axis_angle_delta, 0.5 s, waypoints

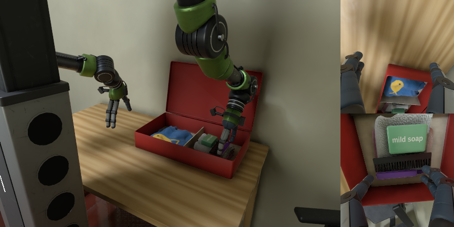R 465 -235 71, 1 12 -99, 99 14 3, 103, tips 0 -61 145, 12 60 147, -12 59 146. L 318 180 122, 7 1 -100, 95 32 7, 126, tips 0 80 143, 12 -79 143, -12 -80 143. Base. Camera -294 -544 527, 74 56 -39, 61 -79 2

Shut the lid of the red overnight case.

right position: -0.1 0.2 4.1; rotation: -0.22 -0.97 -0.11 8.6; gripper: 9.8; thumb: 0.0 0.4 0.0; index: 0.0 -0.3 0.0; middle: 0.0 -0.3 0.0
left position: 0.0 0.0 0.1; rotation: 0.02 0.67 -0.74 0.5; gripper: 12.6; thumb: 0.0 0.0 0.0; index: 0.0 -0.1 0.0; middle: 0.0 0.0 0.0
base: 0.0 0.0 0.0
